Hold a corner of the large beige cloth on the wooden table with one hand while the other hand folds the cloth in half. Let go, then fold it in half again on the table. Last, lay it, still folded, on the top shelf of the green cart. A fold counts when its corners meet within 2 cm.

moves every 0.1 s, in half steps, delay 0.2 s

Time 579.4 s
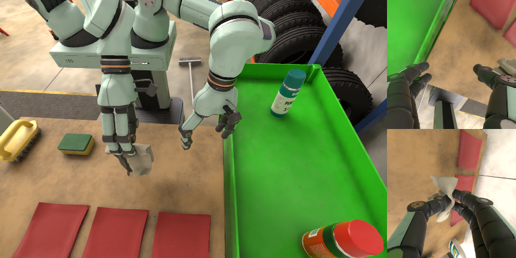C554 R450599310498585447497447416000t500490676i515507678m485507678e410502416 L501610325485598490414482451099t500562677i515440678m485440678e544578406

R501500503503502497500
R504498506508506492500
R507498509512512488500
R509498515516514483500
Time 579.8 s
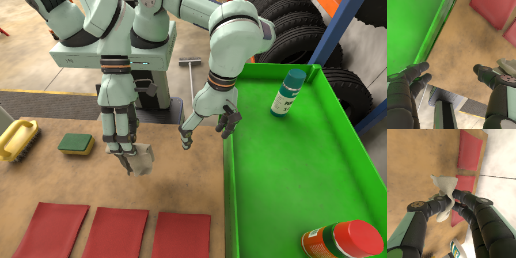C554 R450599311498585448495448415000t500490676i515507678m485507678e409502416 L501610325485598490414482451099t500562677i515440678m485440678e544578406

R512498518519516480500
R510498517520518478500
R512500518523518477500
R512500518523518477500
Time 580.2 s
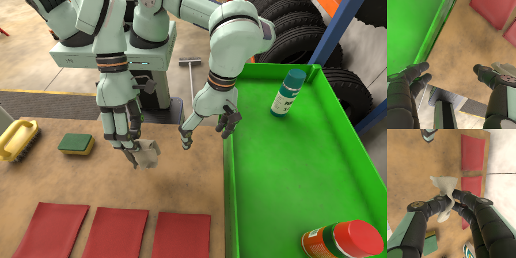C554 R452599314503590457482458411000t500489676i515507678m485507678e405501412 L501610325485598490414482451099t500562677i515440678m485440678e544578406

R513498516520518478500
R512498518520518478500
R512498518523518477500
R510500517523518477500
